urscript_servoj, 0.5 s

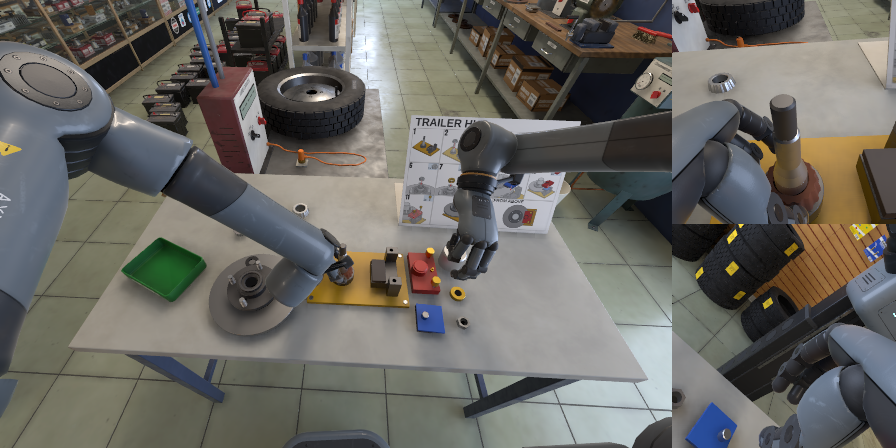R joints 99 70 -126 88 -35 95 15, 414 -248 1031, -18 23 -96, -98 8 20, 32, tips 17 23 124, 26 71 125, 6 70 125, -13 40 67. L joints 103 33 -121 111 -152 46 -16, 486 -25 904, 7 -50 -87, -97 -23 6, 24, tips 16 -21 123, 26 -79 125, 6 -44 69, -13 -40 61. Torso joints 728. Head -2 49. Camera 128 -3 1480, 66 -2 -75, -4 -100 0
servoj([1.7241, 1.2258, -2.2050, 1.5382, -0.6186, 1.6600, 0.2571]) # right
rq_move(171) # right
set_thumb([0.017, 0.023, 0.124]) # right
set_index([0.026, 0.071, 0.125]) # right
set_middle([0.006, 0.070, 0.125]) # right
set_ring([-0.013, 0.040, 0.067]) # right
servoj([1.7977, 0.5694, -2.1176, 1.9397, -2.6499, 0.8048, -0.2749]) # left
rq_move(191) # left
set_thumb([0.016, -0.021, 0.123]) # left
set_index([0.026, -0.079, 0.125]) # left
set_middle([0.006, -0.044, 0.069]) # left
set_ring([-0.013, -0.040, 0.061]) # left
set_torso([0.728])
set_head([-0.0375, 0.8509])

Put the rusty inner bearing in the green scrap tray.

servoj([1.7256, 1.2285, -2.2051, 1.5425, -0.6197, 1.6587, 0.2587]) # right
set_thumb([0.017, 0.022, 0.124]) # right
set_index([0.026, 0.072, 0.125]) # right
set_ring([-0.013, 0.040, 0.066]) # right
servoj([1.8378, 0.5934, -2.1128, 1.9683, -2.6139, 0.7979, -0.2922]) # left
rq_move(230) # left
set_thumb([0.018, -0.039, 0.119]) # left
set_index([0.024, -0.059, 0.122]) # left
set_middle([0.006, -0.044, 0.065]) # left
set_ring([-0.013, -0.041, 0.057]) # left
